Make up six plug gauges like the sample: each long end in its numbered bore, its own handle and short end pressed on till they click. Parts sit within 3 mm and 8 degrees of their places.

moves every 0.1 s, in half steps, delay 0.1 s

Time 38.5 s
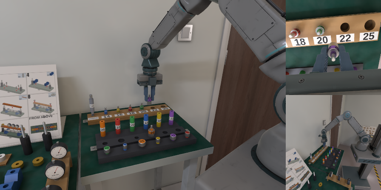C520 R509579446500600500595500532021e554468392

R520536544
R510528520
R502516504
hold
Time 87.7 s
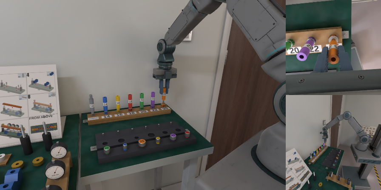C520 R526573457500600500595500533018e563466394

R500502500
R501506497
R501512497
R502518499
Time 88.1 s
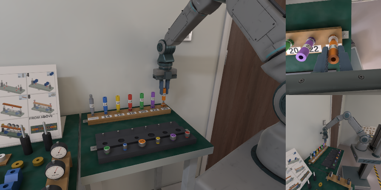C520 R526574457500600500595500533018e562466394

R500522500
R500524500
R500522500
R500522500
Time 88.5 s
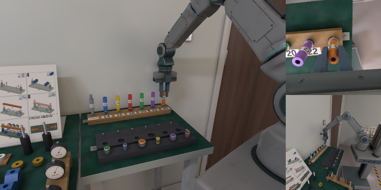C520 R526577457500600500595500533018e562467395

R500514500
R500504500
R500502500500500500500
hold
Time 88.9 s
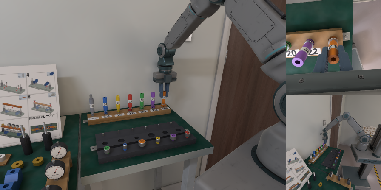C520 R526578457500600500595500533018e562467395

hold
R500502500500500500521
hold
hold
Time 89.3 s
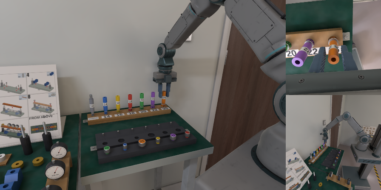C520 R526578457500600500595500533039e562467395

hold
R500480500
R500448500
R490432480500500500497
R473446444
